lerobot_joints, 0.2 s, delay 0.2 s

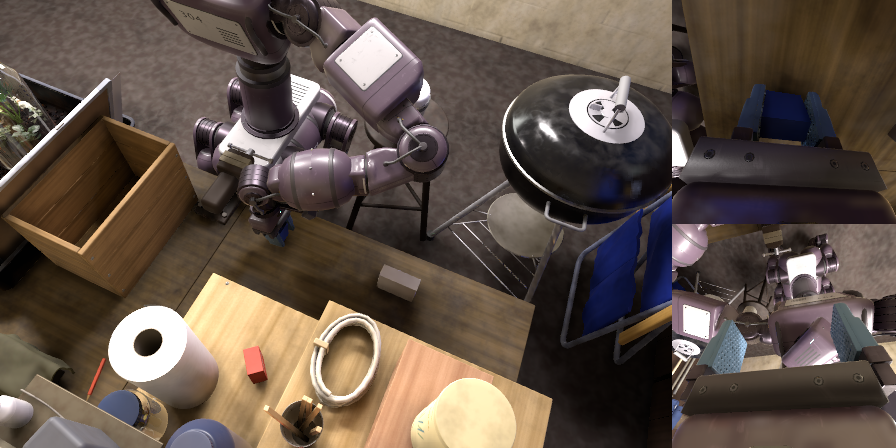R joints 159 41 -66 91 -39 106 -80, 381 74 634, 0 0 -100, 0 -100 0, 94. L joints 56 76 -55 128 60 -93 156, 505 314 41, 0 26 -97, 100 -1 0, 39. Torso joints 148. Camera 948 637 995, -47 -19 -86, -42 91 2
{"right_j1.pos": 158.9, "right_j2.pos": 40.7, "right_j3.pos": -66.0, "right_j4.pos": 91.4, "right_j5.pos": -39.4, "right_j6.pos": 106.1, "right_j7.pos": -80.3, "right_grip.pos": 100, "left_j1.pos": 56.3, "left_j2.pos": 75.6, "left_j3.pos": -55.3, "left_j4.pos": 127.9, "left_j5.pos": 60.4, "left_j6.pos": -93.0, "left_j7.pos": 155.6, "left_grip.pos": 42, "t1.pos": 148.4}

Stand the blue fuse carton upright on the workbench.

{"right_j1.pos": 158.9, "right_j2.pos": 40.7, "right_j3.pos": -66.0, "right_j4.pos": 91.3, "right_j5.pos": -39.4, "right_j6.pos": 106.2, "right_j7.pos": -80.4, "right_grip.pos": 100, "left_j1.pos": 56.1, "left_j2.pos": 75.3, "left_j3.pos": -55.4, "left_j4.pos": 127.5, "left_j5.pos": 60.0, "left_j6.pos": -92.8, "left_j7.pos": 155.5, "left_grip.pos": 31, "t1.pos": 148.3}
